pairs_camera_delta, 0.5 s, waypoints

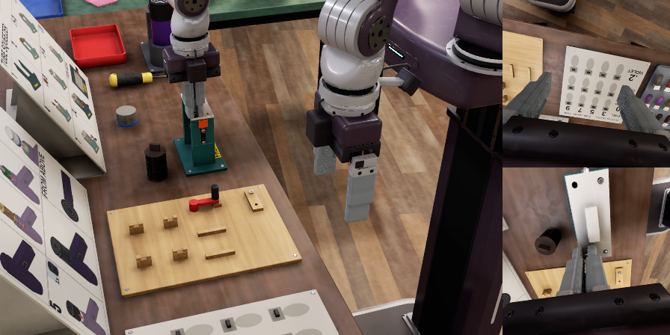R -108 -110 1277, 0 82 57, 95 -18 26, 8. L 114 25 867, 0 82 58, 29 55 -78, 94. Base. Camera 767, 0 -82 -57

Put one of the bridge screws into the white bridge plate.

R: position x=+0 y=+1 z=+1 rotation rx=+0.4 ry=+53.2 rz=+36.6 grip=-8 | L: position x=+0 y=+0 z=+0 | base forward=+0 left=+0 turn_left=+0.0
